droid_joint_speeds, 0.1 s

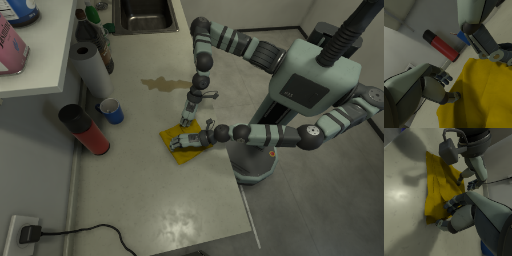R joints 134 82 53 126 68 13 -69, 425 -359 20, -5 -19 -98, 96 28 -10, 30, tips 13 18 104, 18 61 105, 3 61 105, -11 61 102. L joints 86 -22 78 49 15 19 -77, 560 -323 28, 33 -38 -86, -56 65 -51, 31, tips 13 -17 105, 17 -61 106, 3 -61 105, -11 -61 102. Torso joints 693. Camera 822 -136 755, -44 -22 -87, -55 83 7

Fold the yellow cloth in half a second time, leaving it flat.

[0.00, 0.00, 0.00, 0.00, 0.00, 0.00, 0.00, 0.63, 0.000, 0.000, 0.000, 0.000, 0.000, 0.000, 0.000, 0.000, 0.000, 0.000, 0.000, 0.000, -0.02, -0.01, -0.02, -0.02, -0.03, -0.01, -0.01, 0.62, 0.000, 0.000, 0.000, 0.000, 0.000, 0.000, 0.000, 0.000, 0.000, 0.000, 0.000, 0.000, 0.000]
